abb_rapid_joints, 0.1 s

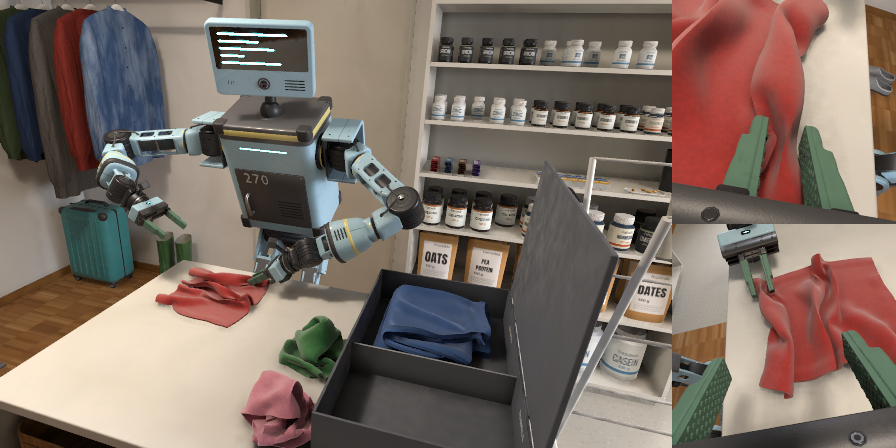R joints 103 72 -99 117 -40 42 -79, 404 -186 965, 1 86 -50, 100 -1 1, 85. L joints 89 53 -109 117 -73 13 -54, 365 70 825, 6 -84 -54, -100 -8 1, 25. Torso joints 444. Base. Camera 1453 667 1467, -90 -28 -35, -31 95 4
T_ROB_R: MoveAbsJ [103.0,72.5,-99.4,117.5,-40.1,41.9,-78.6], vmax, fine, tool0;
T_ROB_R: g_MoveTo 85.2;
T_ROB_L: MoveAbsJ [88.9,52.7,-109.0,117.2,-73.2,12.7,-53.8], vmax, fine, tool0;
T_ROB_L: g_MoveTo 25.1;
Set_torso [443.8];
Set_base [0.0,0.0,0.0];

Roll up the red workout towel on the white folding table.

T_ROB_L: MoveAbsJ [91.8,51.9,-111.9,117.7,-77.6,11.8,-48.2], vmax, fine, tool0;
Set_base [0.0,-0.1,0.0];
